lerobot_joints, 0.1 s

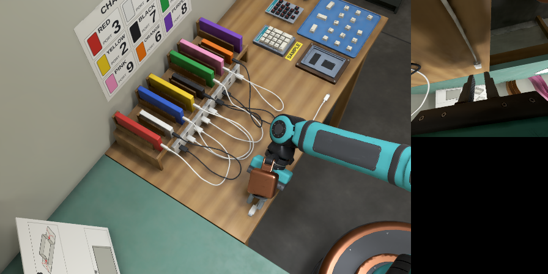R joints 12 -5 126 50 76 -120, 546 68 42, 3 75 -66, -100 4 0, 22. Camera 380 472 1199, 30 -39 -87, -86 -51 -6
{"j1.pos": 11.9, "j2.pos": -4.9, "j3.pos": 126.2, "j4.pos": 50.0, "j5.pos": 76.4, "j6.pos": -120.3, "grip.pos": 20}

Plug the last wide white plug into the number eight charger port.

{"j1.pos": 11.4, "j2.pos": -4.1, "j3.pos": 127.8, "j4.pos": 50.9, "j5.pos": 74.3, "j6.pos": -121.7, "grip.pos": 20}
